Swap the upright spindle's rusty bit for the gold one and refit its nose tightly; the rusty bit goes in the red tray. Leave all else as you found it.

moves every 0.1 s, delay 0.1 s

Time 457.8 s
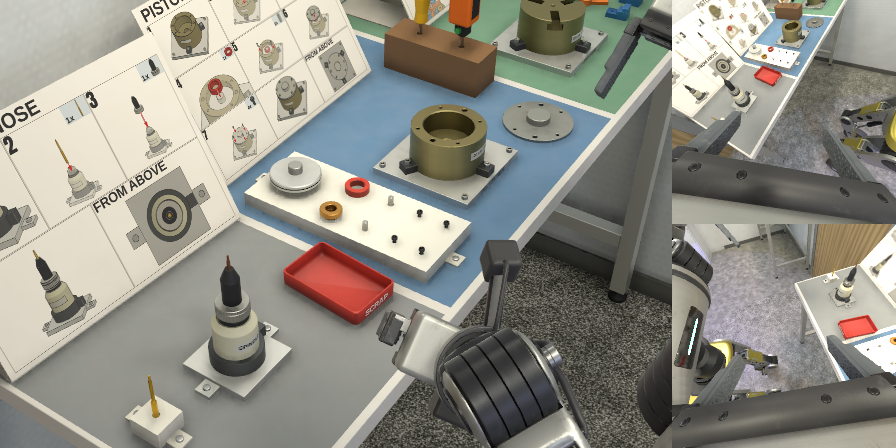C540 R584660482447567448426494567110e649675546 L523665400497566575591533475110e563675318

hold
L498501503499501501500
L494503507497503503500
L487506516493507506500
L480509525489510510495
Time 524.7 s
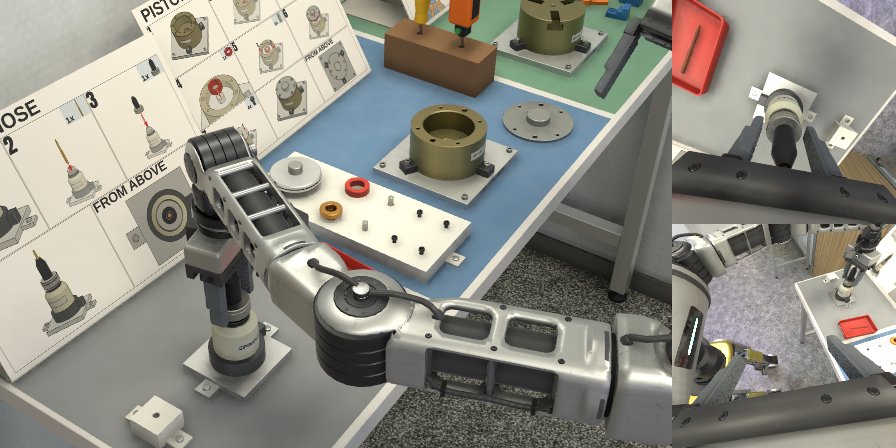C540 R584660482448567448426494567110e649675546 L466720471500600499469499405055e504668410

L500500500500439500500e499496500
L500500500500439500500
L500499500500439500500
L500499500500439500500
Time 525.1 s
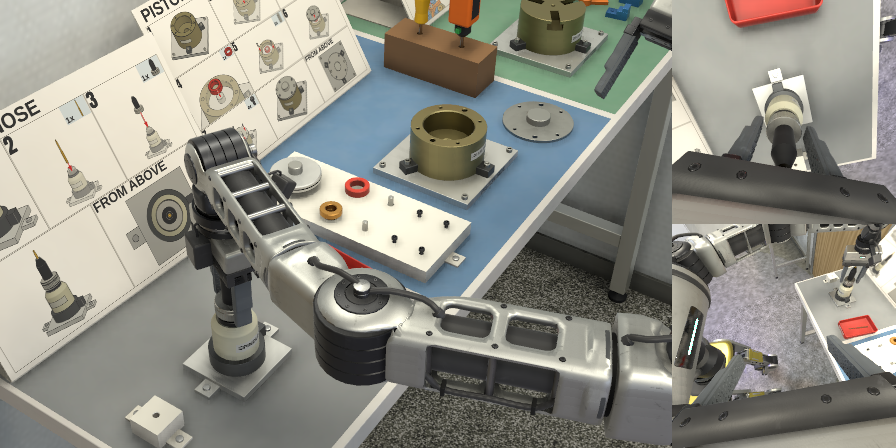C540 R584660483447567448426494567110e649675546 L466720471500600500564500423055e504667409

L500500500500439500500
L500500500500439500500
L500500500500439500500
L500500500500439500500
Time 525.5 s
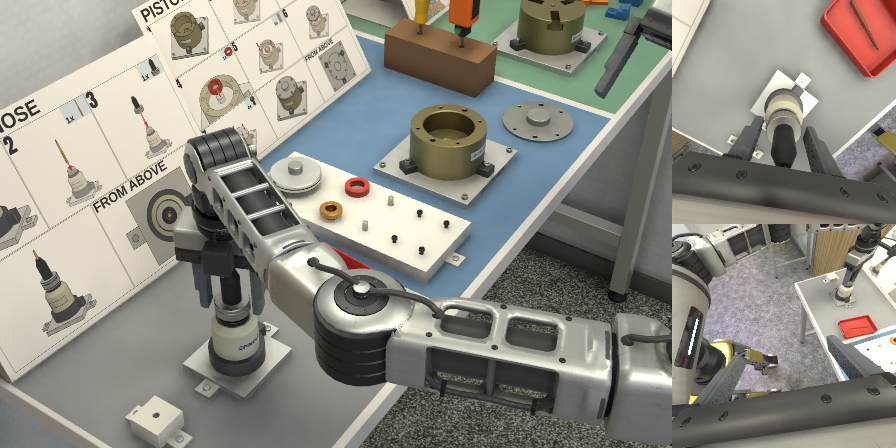C540 R584660482447567448426494567110e649675546 L466720471500600500600500502055e504667409

L500500500500439500500
L500500500500439500500
L500500500500439500500
L500500500500439500500
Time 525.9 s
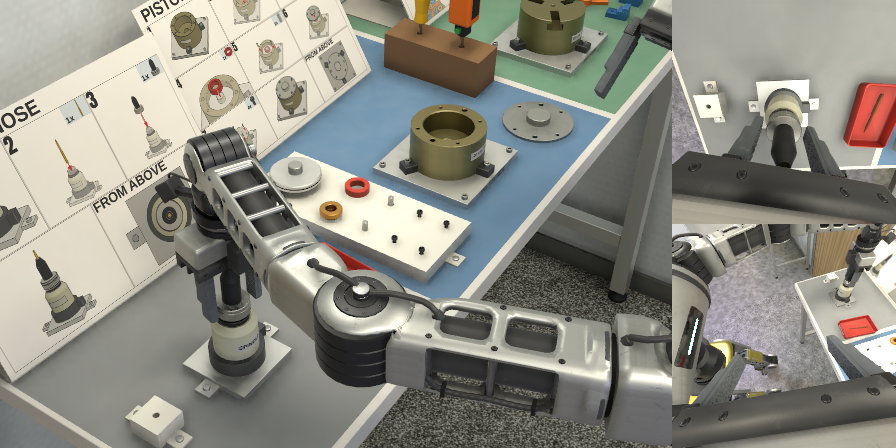C540 R584660482447567448426494567110e649675546 L466720471500600500561500579055e504667409

L500500500500439500500
L500500500500439500500
L500500500500439500500
L500500500500439500500
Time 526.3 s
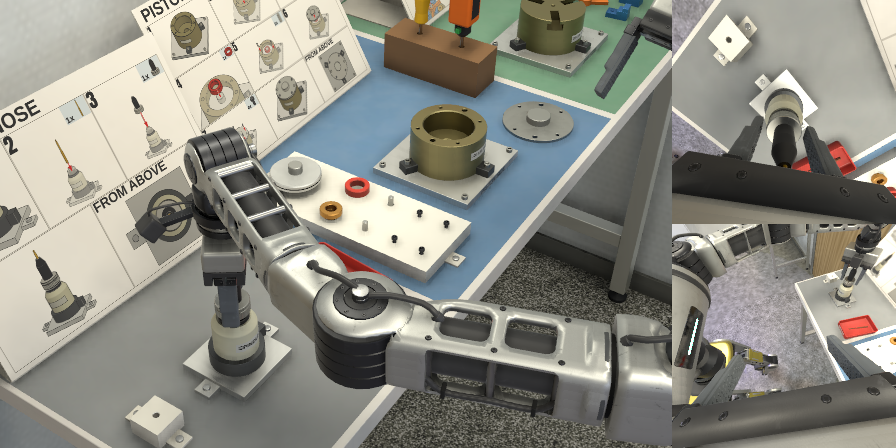C540 R584660482447567448426494567110e649675546 L466720471500600500476500597055e504668409

L500500500500439500500
L500500500500439500500
L500500500500439500500
L500500500500447500476
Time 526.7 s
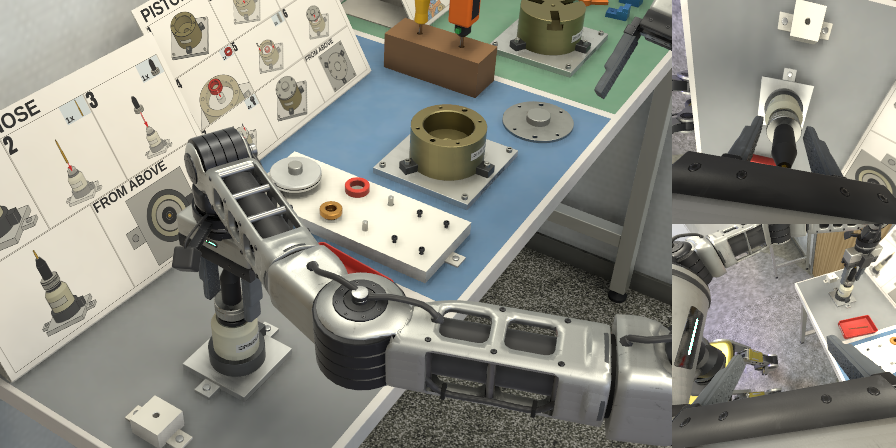C540 R584660482447567448426494567110e649675546 L466720471500600500409499542055e504668409

L500500500500489500500
L500500500500534500500
L500500500500556500500
L500500500500561500500
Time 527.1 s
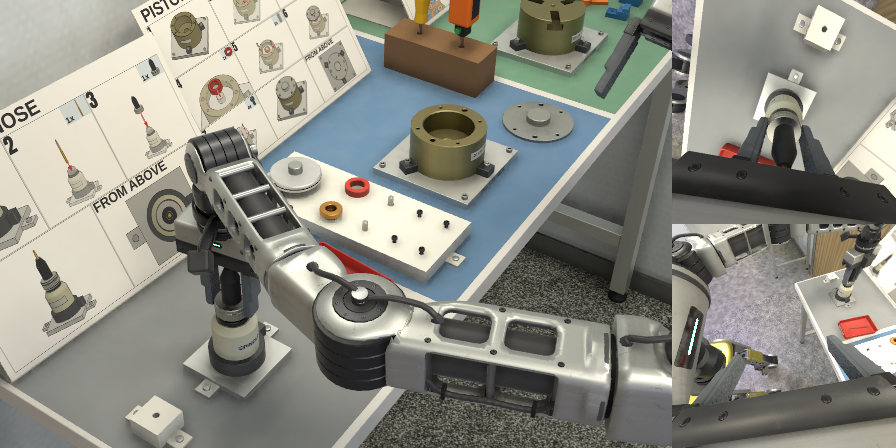C540 R584660482447567448426494567110e649675546 L466720471500600500416499554042e504668409

L500500500500562500500
L501500500500561500500
L501500500500561500500
L501500500500561500500
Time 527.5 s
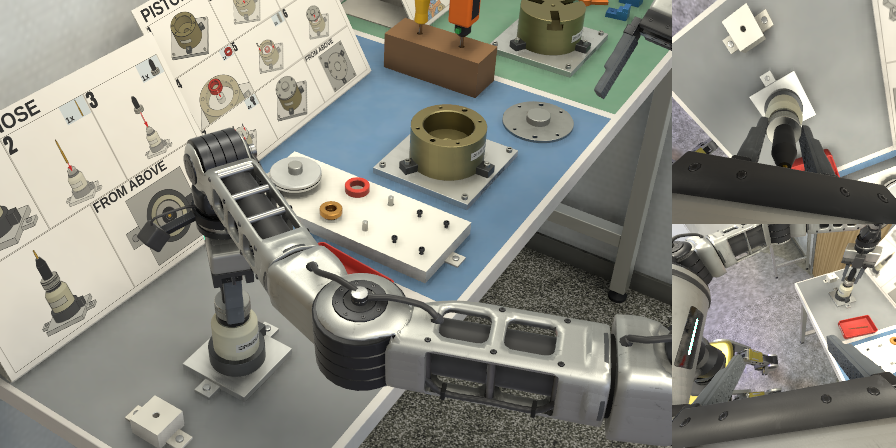C540 R584660483448567448426494567110e649675546 L466720471500600500500500600042e504668409

L501500500500561500500
L501500500500561500500
L501500500500561500500
L501500500500561500500
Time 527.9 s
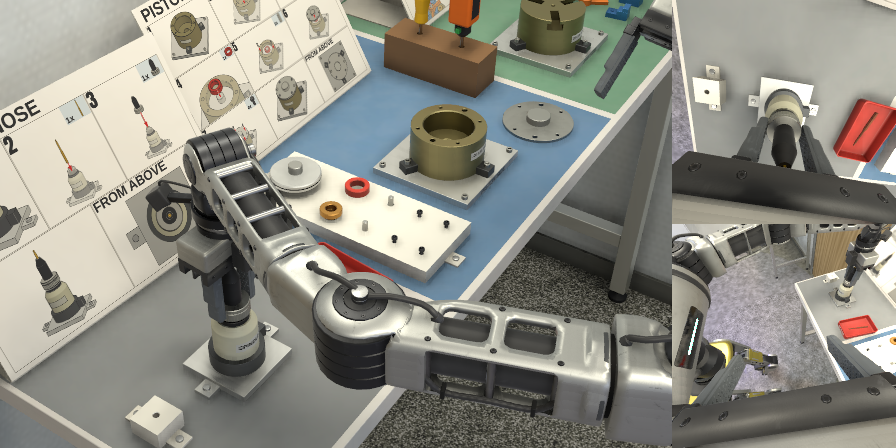C540 R584660483448567448426494567110e649675546 L466720471500600500571499571042e504668409

L500500500500562500500
L500500500500562500500
L500500500500561501500
L500500500500561500500
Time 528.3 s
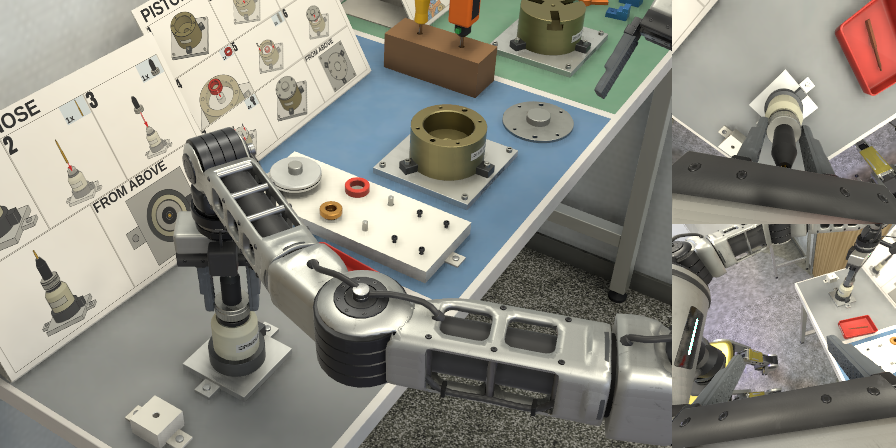C540 R584660483448567448426494567110e649675546 L466720471501600500597499477042e504668410

L500500500500561500500
L500500500500561500500
L500500500500561500500
L500500500500561500500
